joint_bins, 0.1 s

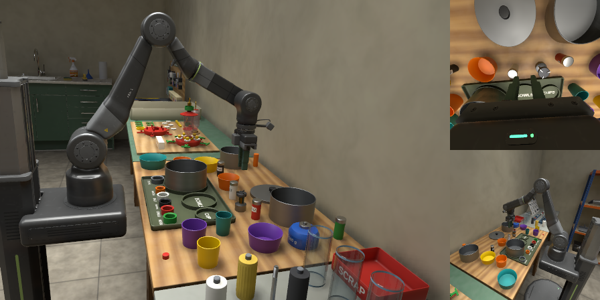R joints 0 37 81 0 62 1, 576 -65 147, -1 0 -100, -1 -100 0, 24. Torso joints 480. Base. Camera 142 -1135 533, 31 91 -28, 95 -30 6

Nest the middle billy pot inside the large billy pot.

132 137 113 128 134 124 56 128 128 128 128
